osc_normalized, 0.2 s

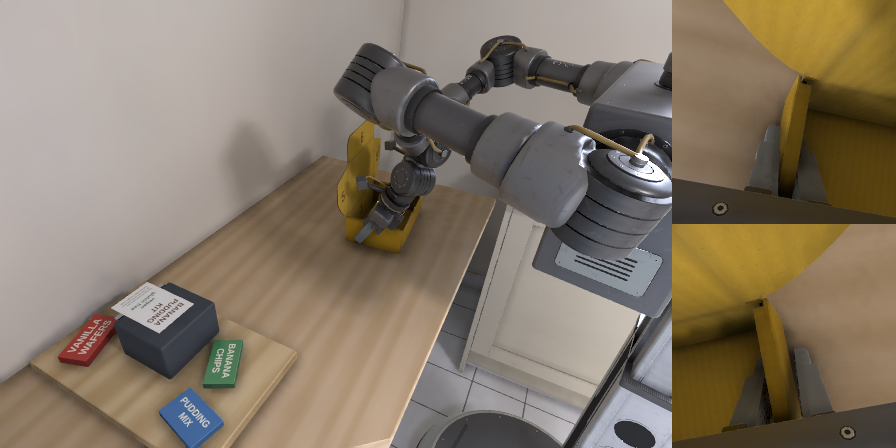R 580 -117 924, 45 13 -89, 28 -96 0, 20. L 521 84 930, 49 14 -86, 28 -96 0, 9. Base. Camera 49 785 1517, 52 -66 -55, -77 -63 3

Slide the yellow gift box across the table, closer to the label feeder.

[-0.001, 0.001, 0.129, 0.000, 0.000, 0.000, 0.63, -0.003, -0.003, 0.009, -0.002, 0.011, -0.005, 0.46, -0.001, 0.000, 0.001]
